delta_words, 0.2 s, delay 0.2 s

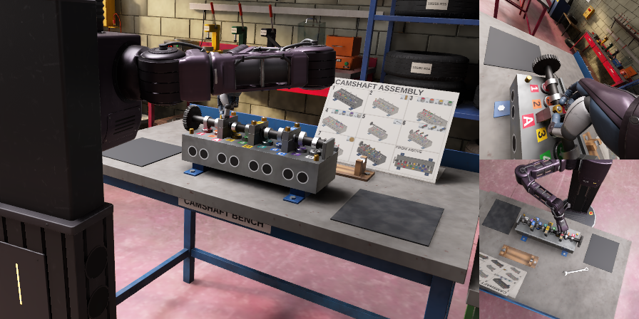R -31 284 1254, 0 100 0, -25 0 97, 9, tips 15 24 90, 15 55 91, 6 36 62, -8 34 55, -18 33 50. Base. Camera 445, 2 31 95, 100 -5 0

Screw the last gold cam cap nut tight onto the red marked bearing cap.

R left 1 up 1 cw 4 close 1t500500500i500499500m500500499r500500499l500500500 B500500500
